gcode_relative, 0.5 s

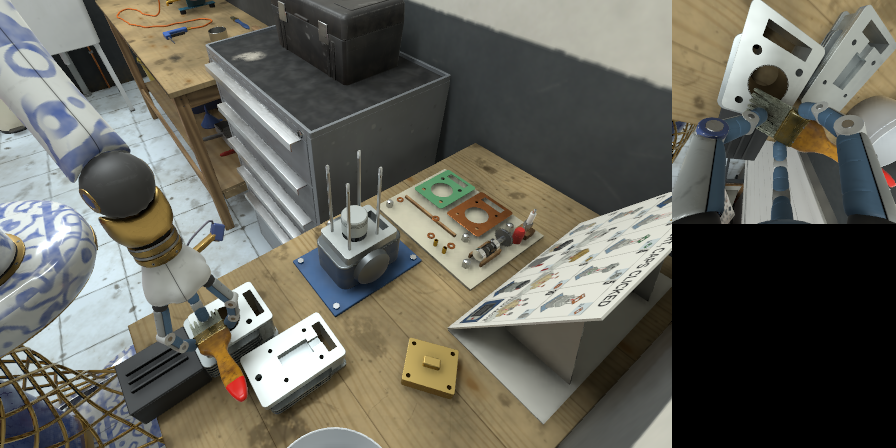R 350 -312 118, 2 -24 -97, 0 -97 24, 46, tips 0 -30 148, 30 10 149, -30 11 148. Base. Camera 384 -653 622, 35 58 -73, 83 -56 -4

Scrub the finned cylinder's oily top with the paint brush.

G91 G1 X0.4 Y-0.7 Z-12.0 A0.0 B0.0 C0.0 S31.8
M100 (thumb) 0.0 3.4 -1.1
